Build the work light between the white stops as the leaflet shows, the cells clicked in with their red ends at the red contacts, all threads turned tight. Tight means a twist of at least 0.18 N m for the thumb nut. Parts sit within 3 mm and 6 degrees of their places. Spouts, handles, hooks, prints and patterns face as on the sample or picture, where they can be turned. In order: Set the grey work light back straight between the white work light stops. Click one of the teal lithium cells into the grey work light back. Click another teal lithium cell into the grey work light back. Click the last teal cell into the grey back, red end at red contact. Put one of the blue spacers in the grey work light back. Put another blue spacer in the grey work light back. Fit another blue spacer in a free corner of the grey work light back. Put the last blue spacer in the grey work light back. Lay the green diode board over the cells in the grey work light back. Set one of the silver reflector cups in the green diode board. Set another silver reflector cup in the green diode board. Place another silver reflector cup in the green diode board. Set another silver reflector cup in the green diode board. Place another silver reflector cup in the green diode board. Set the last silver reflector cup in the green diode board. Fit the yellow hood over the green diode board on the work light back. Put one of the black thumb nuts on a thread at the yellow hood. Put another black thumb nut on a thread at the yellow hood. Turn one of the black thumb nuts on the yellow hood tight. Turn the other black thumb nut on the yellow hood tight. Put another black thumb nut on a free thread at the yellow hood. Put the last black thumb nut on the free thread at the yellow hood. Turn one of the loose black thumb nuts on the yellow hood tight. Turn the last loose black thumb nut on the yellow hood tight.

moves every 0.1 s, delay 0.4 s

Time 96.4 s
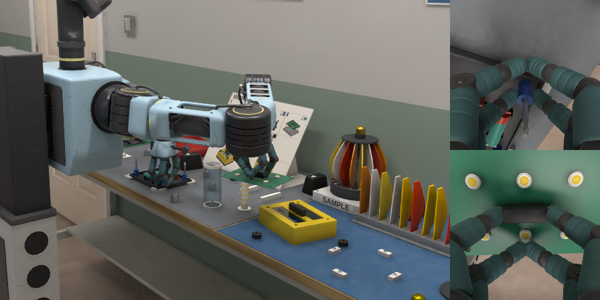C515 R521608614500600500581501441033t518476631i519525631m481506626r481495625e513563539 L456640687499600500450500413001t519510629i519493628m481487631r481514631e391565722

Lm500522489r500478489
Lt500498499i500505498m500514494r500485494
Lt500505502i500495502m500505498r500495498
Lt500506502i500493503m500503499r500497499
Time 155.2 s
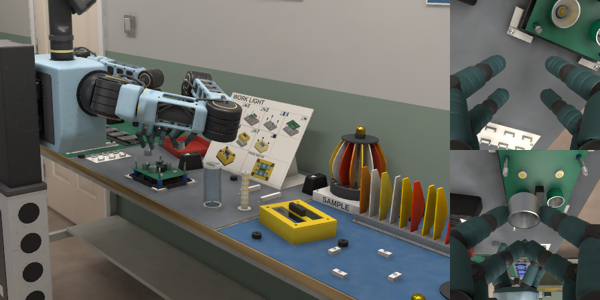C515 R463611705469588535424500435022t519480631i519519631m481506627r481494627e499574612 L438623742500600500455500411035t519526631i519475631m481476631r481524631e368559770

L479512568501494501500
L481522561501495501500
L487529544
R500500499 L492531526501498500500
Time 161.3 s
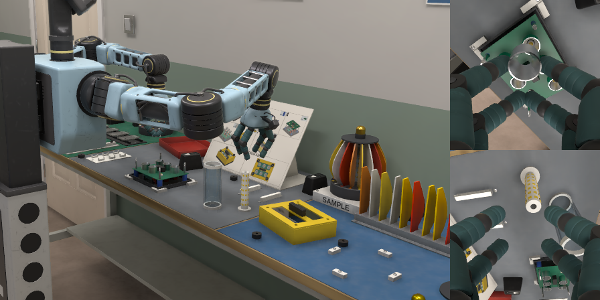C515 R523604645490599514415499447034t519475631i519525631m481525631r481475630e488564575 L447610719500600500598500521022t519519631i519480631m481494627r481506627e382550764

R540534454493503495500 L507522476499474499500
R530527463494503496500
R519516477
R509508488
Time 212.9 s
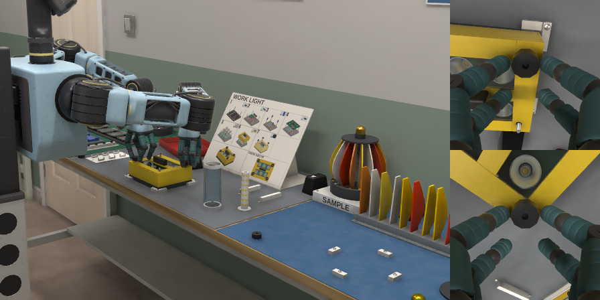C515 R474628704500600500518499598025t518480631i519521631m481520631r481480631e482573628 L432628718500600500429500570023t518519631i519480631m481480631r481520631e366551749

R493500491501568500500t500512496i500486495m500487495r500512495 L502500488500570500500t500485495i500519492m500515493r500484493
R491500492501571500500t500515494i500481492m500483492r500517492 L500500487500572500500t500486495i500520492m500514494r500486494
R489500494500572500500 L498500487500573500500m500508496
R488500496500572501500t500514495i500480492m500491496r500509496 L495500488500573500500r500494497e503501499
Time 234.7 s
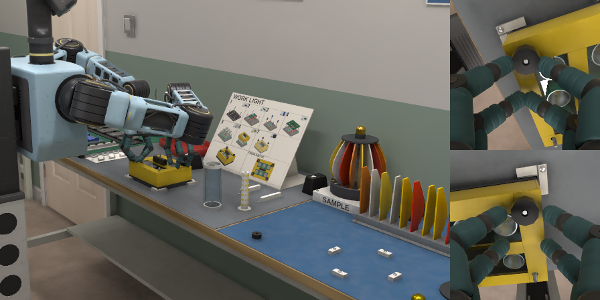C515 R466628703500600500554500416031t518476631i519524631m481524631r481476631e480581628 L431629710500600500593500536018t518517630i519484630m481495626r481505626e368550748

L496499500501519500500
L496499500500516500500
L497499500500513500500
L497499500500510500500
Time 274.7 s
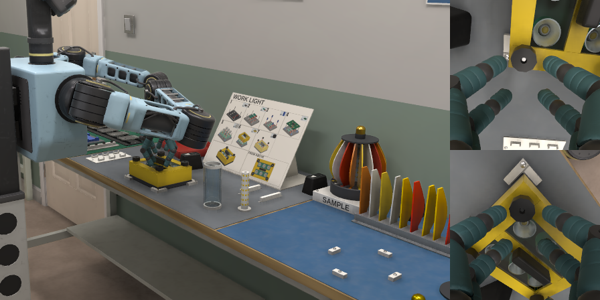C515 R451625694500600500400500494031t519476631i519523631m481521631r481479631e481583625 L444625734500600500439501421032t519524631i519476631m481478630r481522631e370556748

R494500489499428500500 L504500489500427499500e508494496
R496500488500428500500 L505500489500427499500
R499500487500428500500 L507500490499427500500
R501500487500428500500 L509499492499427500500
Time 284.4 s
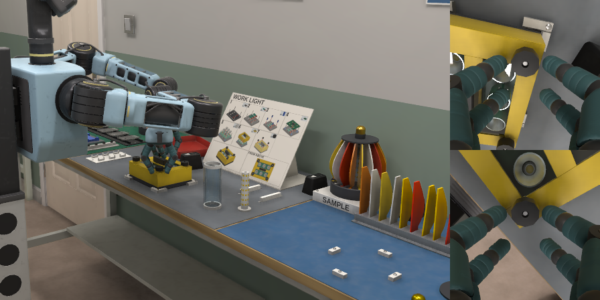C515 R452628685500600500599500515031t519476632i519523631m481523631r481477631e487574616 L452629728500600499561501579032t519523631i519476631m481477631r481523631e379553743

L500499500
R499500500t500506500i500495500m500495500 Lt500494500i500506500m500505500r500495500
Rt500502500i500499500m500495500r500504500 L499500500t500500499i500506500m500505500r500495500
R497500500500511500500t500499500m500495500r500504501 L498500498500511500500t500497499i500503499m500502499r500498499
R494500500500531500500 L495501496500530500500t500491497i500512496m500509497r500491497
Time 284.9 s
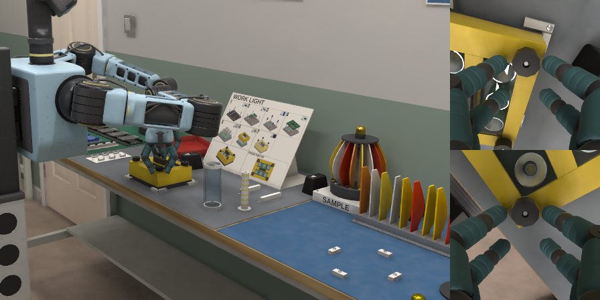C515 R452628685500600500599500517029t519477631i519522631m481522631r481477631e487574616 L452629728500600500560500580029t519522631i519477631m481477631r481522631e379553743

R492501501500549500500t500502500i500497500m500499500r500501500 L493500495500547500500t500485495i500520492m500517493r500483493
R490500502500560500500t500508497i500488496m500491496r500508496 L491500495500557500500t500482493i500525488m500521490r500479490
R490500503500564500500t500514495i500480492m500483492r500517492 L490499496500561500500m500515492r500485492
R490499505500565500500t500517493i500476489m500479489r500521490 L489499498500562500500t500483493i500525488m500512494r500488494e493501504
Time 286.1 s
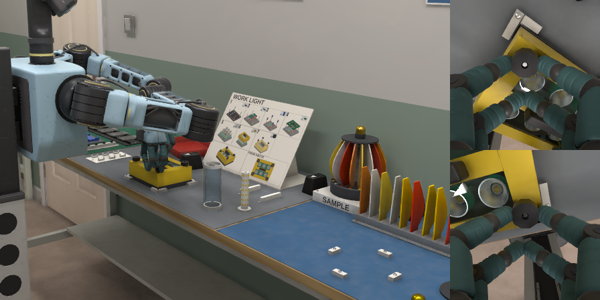C515 R447629688500600500536500407019t518483630i519518631m481504627r481493627e484578621 L446629727500600500593500463019t519517631i519482631m481494627r481505627e375554746

hold
R499499500
L499499500
hold
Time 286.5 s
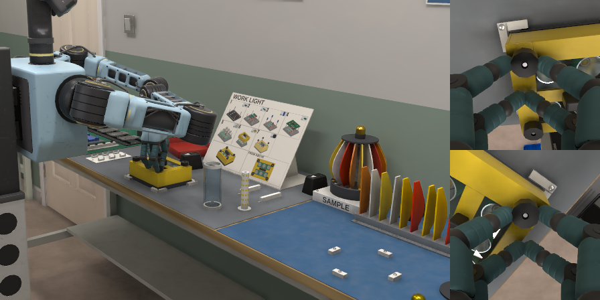C515 R447629691500600500465500406019t519483630i519518631m481504627r481493627e482580624 L444629729500600500549500413019t519517631i519482631m481494627r481505627e372556747

L499499500500501499500t500480491i500529485m500515491r500485491
L499499501500508499500t500475488i500536479m500522486r500479486
L499499502500515500500i500537478m500522485r500478485
L499499503500519500500t500475488e502498499
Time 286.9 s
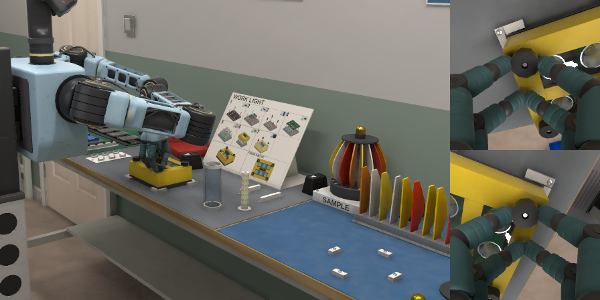C515 R448629692500600500452500412019t519483630i519518631m481504627r481493627e482581624 L444629729499600500536500407019t519517631i519482631m481494627r481505627e371556748

L499499503500520500500
L499499503500519500500
L499499503500519500500
L499499503500519500500
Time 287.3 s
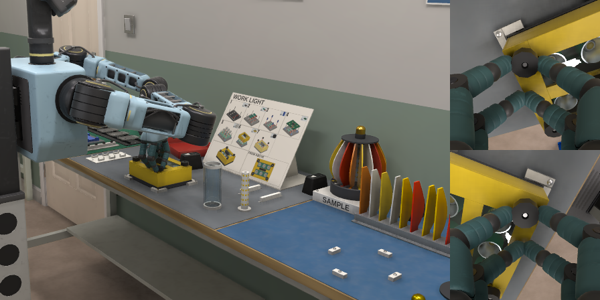C515 R448629692500600500452500412019t519483630i519518631m481504627r481493627e482581624 L443629730500600500527500404018t519517631i519483631m481495627r481505627e371556748

L500499503500519499500
L500499503500519499500
L500499503500519499500
L500499503500519500500
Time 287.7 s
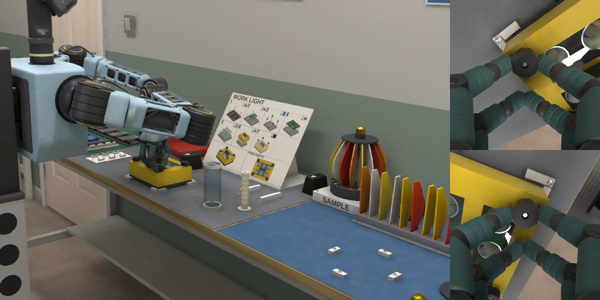C515 R448629692500600500452500412019t519483630i519518631m481504627r481493627e482581624 L443629731499600500506500400018t519517631i519483631m481495626r481505627e371556748

L500499503500518500500
L501499502500518500500
L501499502500519500500
L501499502500519500500
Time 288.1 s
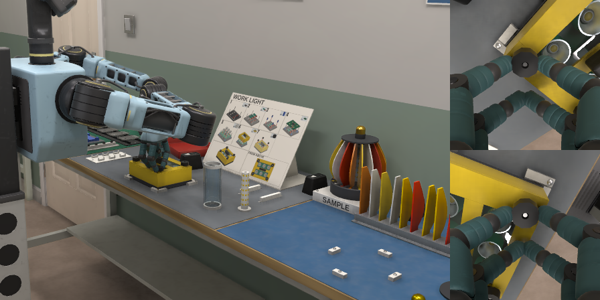C515 R447629692500600500452500412019t519483630i519518631m481504627r481493627e482581624 L443629732500600500484500401018t519517631i519483631m481495626r481505627e370556748

L501499502500519500500
L501499502500519499500
L501499502500518499500
L501499502500515500500
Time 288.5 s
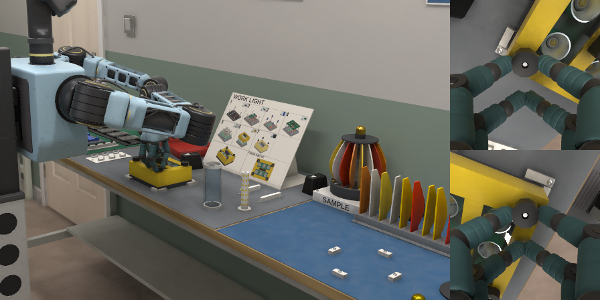C515 R447629692500600500452500412019t519483630i519518631m481504627r481493627e482581624 L443629733499600500465500406018t520517631i519483631m481495626r481505627e370557748

L501499501500512500500
L501499500500509500500t498475488i501536478
L501499500500508500500i501536478
L501499500500507500500i502536478
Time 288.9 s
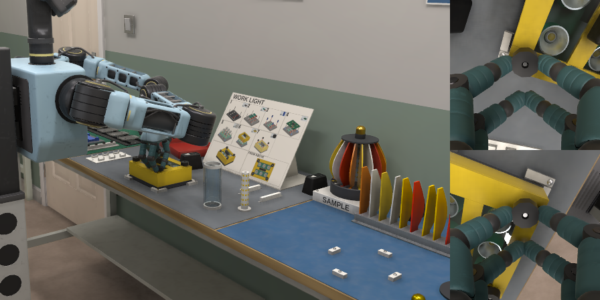C515 R447629692500600500452500412019t519483630i519518631m481504627r481493627e482581624 L444629734500600500447500415018t520517631i519483631m481495626r481505627e370557748

L501499500500507500500i502536478
L500499500500507499500i502536478
L500499500500507499500i502536478
R499499499500500500500 L499499499500500500500i502536478
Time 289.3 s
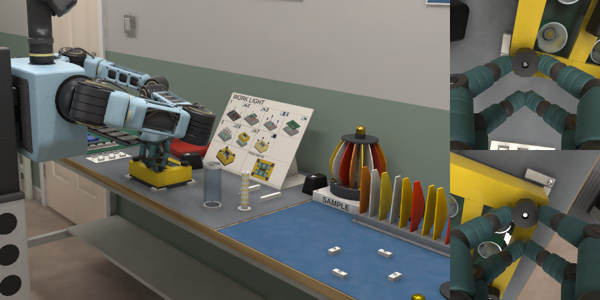C515 R447629692500600500452500412019t519483630i519518631m481504627r481493627e482581624 L444629734499600500439499421018t520517631i519483631m481495626r481505627e371557748

Li502536478
Li502537477
Li502537477
Li502537477
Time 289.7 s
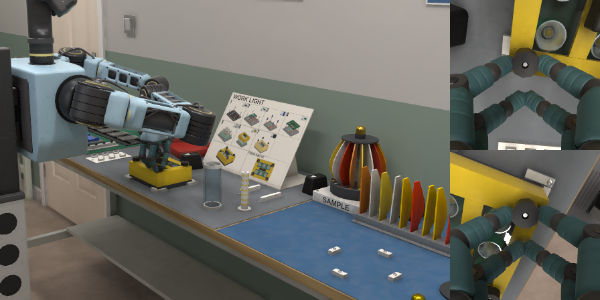C515 R448629692500600500452500412019t519483630i519518631m481504627r481493627e482581624 L444629734500600500434500425018t520517631i519483631m481495626r481505627e371558748

R499499499500500500500t500517493i500473487m500486492r500514492 Li502537477
R500499501500509500500t500523490i500465480m500478486r500522486 Li502537477
R501499502500520500500t500524489i500464479m500477485r500523485 Li502537477
R502499503500530500500i500463478m500477484r500524484 Li502537477
R503499503500534499500 Li503537477
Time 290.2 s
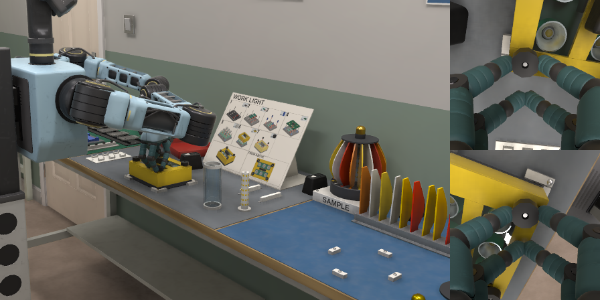C515 R448629692500600500451500413019t519483630i519518631m481504627r481493627e482581624 L444629734499600500436499423018t519517631i519483631m481495626r481505627e371558748

R503499503500532499500 Li503537477
R502499502501526499500 Li503537477
R502499502501522500500 Li503537477
R502499501500519500500 Li503537477
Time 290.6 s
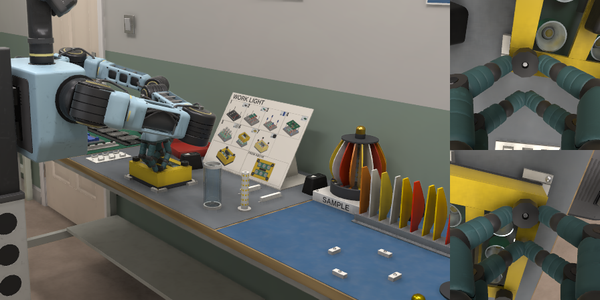C515 R448629693500600500437499422018t519484630i519518631m481504627r481493627e482581624 L444629734499600500436499423018t519517631i519483631m481495626r481505627e371558748

R502499501500519500500 Li503537477
R502499501500519500500 Li503537477
R502499501500518500500 Li503537477
R502499501500518500500 Li503537477
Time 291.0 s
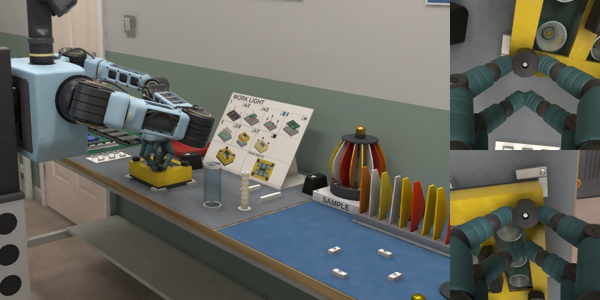C515 R449629693500600500415500447018t518484630i519517631m481504627r481494627e481582625 L444629734499600500436499423018t519517631i519483631m481495626r481505627e371558748

R502499501500518499500 Li503537477
R502499500500519499500 Li503537477
R502499500500519499500 Li503537477
R502499500501519500500 Li503537477
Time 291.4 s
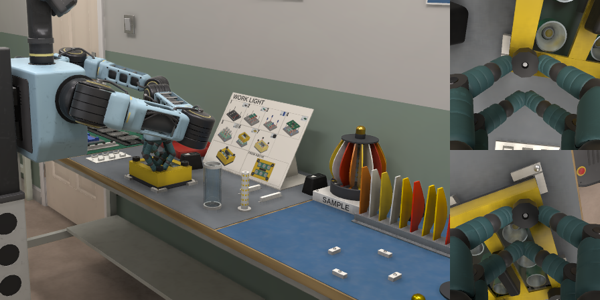C515 R450629694500600500406500466018t518484630i519517631m481504627r481494627e481583625 L444629734499600500436499423018t519517631i519483631m481495626r481505627e371558748

R502499500501515500500 Li503537477
R501499500500512500500 Li503537477
R501499500500509500500 Li504537477
R500499500500507500500 Li504537477
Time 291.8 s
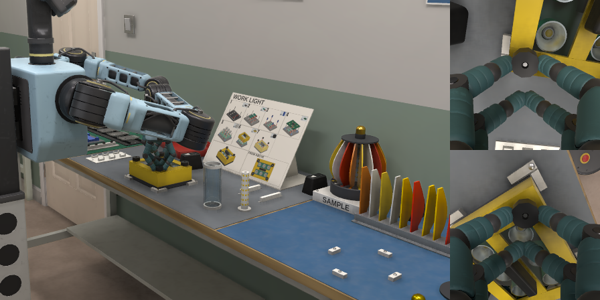C515 R451629694500600499401500486018t518483630i519517631m481504627r481494627e481584625 L444629734499600500436499423018t519517631i519483631m481495626r481505627e371558748

R500499500500506500500 Li504537477
R500499500500506500500 Li504537477
R500499500500507500500 Li504537477
R499499499500499500500 L499499499500500500500i504537476
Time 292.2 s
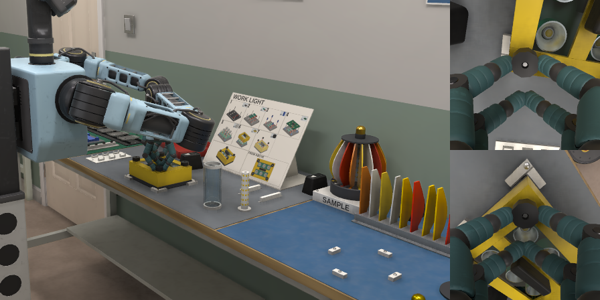C515 R452629694500600500400500501018t518483630i519518631m481504627r481494627e481584624 L444629734499600500436499423018t519517631i519483631m481495626r481505627e371558748

Li504537476
Li504537476
Li504537477
Li504537477
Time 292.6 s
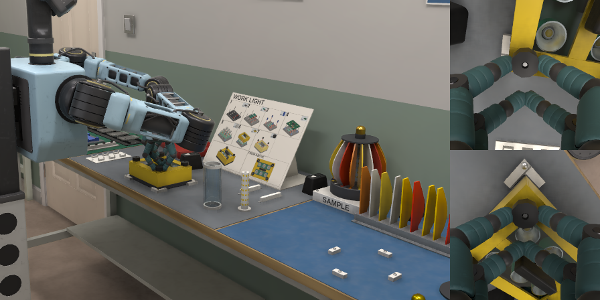C515 R452629694500600500400500508018t518483630i519517631m481504627r481494627e481585624 L444629734499600500436499423018t519517631i519483631m481495626r481505627e371558748

Rt501518492i499471485m500482489r500518489 Lt499481492i502529485m500517490r500483490
Rt500506498i500489496m500494497r500507497 Lt500493498i501511496m500506497r500494497
R499500500500501500500t500499500i500501500m500501500r500499500 Lt500501500i500499500m500499500r500501500
Rt500497500i500503500m500503500r500497500 Lt500503500i500497500m500497500r500503500
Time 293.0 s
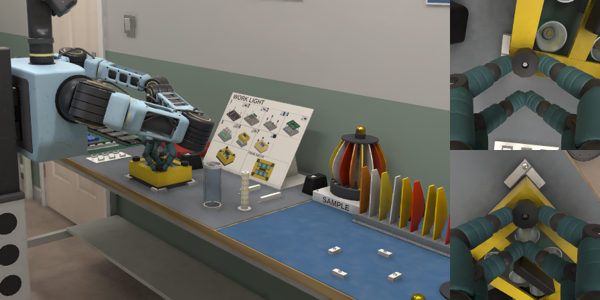C515 R452629694500600499400500504018t518483630i519517631m481504627r481494627e481584624 L444629734499600500437499423018t519517631i519483631m481495626r481505627e371558748

Rt500496500i500505500m500504500r500495500 Lt499505500i500496500m500495500r500505500
Rt501492500i500508500m500514502r500488502 Lt499508499i500493499m500487502r500513502
R500498499i500508500m500516503r500487503 Lt499505500i500495500m500486503r500514503
R500491498t501497501i500507500m500514503r500489503 L499493499i500497500m500488503r500512503
R500482497i500502500r500493502 L499484499m500492502r500508502
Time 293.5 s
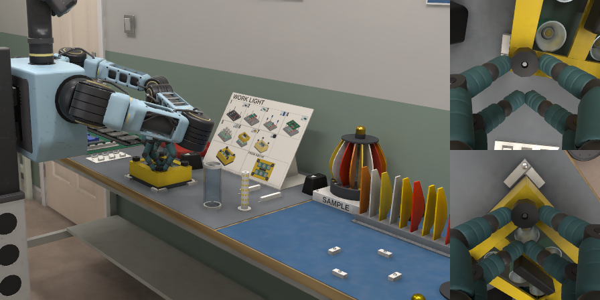C515 R452629694500600499400500505023t517481631i519520631m481506627r481491628e481584624 L444629734499600500436499423023t520519631i519480631m481493627r481507627e371558748

R503469492500500499500t500501500i500498500m500505501r500496501e509476497 L494472499501500499500
R508459484e515461490 L488462499
R516451471e521450475 L475452499
R523450458r500499500e522456459 L462449499
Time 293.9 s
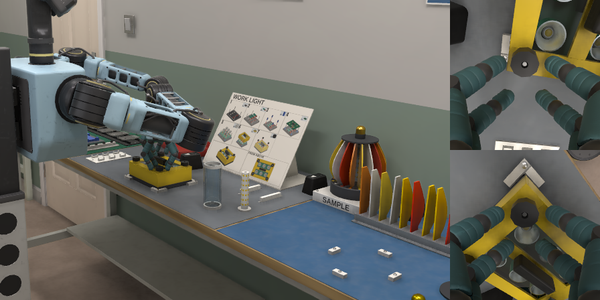C515 R452628694500600499400500505037t518474631i519527631m481520630r481479630e481584624 L444629734499600500436499423034t519525631i519475631m481480630r481520630e371557748

R530460444e520470444 L447457499
R535474435500500501500 L435470499
R538487431 L429484499499500501500
R538494432 L429493499
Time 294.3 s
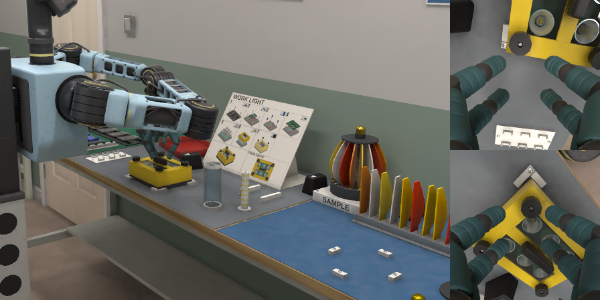C515 R454617690501600500400501505035t518475631i519526631m481524631r481476631e485574621 L441618734500600501436501423034t519525631i519475631m481476631r481524631e366553749

R532498441 L439498499
R524499453 L452500499
R515500471 L471501499
R508501485 L485501500
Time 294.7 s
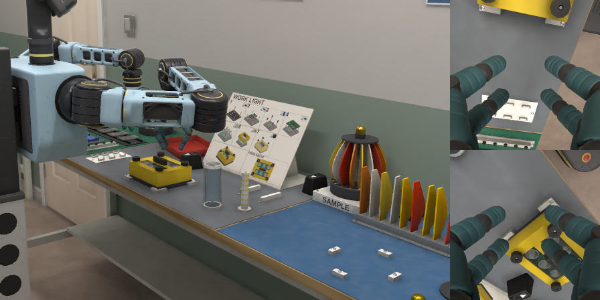C515 R465606672500600501400500505035t518475631i519526631m481525631r481475631e491567601 L422606734501600501436501423034t519525631i519475631m481476631r481524631e347550751

hold
hold
hold
hold
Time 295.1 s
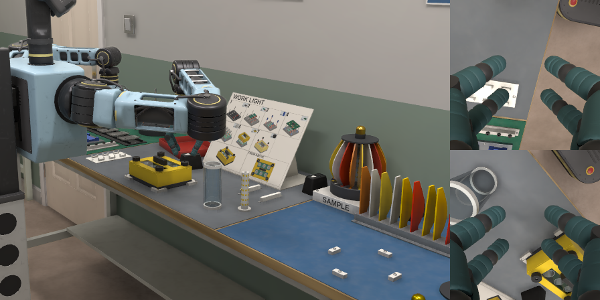C515 R475606655500600501400500505035t518475631i519526631m481525631r481475631e491566582 L405606733501600500436501423034t519525631i519475631m481476631r481524631e330553750

R499499499
hold
hold
hold
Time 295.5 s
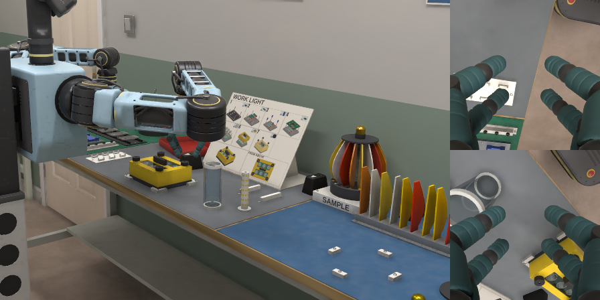C515 R476606654500600500400500505035t518475631i519526631m481525631r481475631e490566581 L404606733500600500436500423034t519525631i519475631m481476631r481524631e329554750

hold
hold
hold
hold
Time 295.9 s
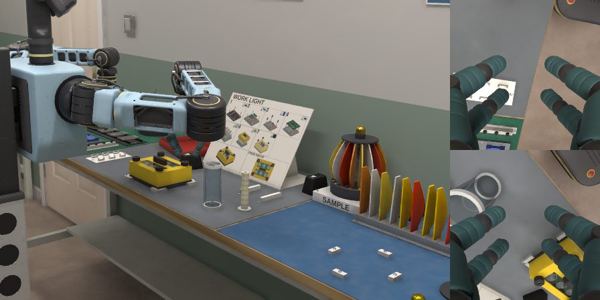C515 R476606654500600500400500505035t518475631i519526631m481525631r481475631e490566581 L404606733500600500436500423034t519525631i519475631m481476631r481524631e329554750

hold
hold
hold
hold
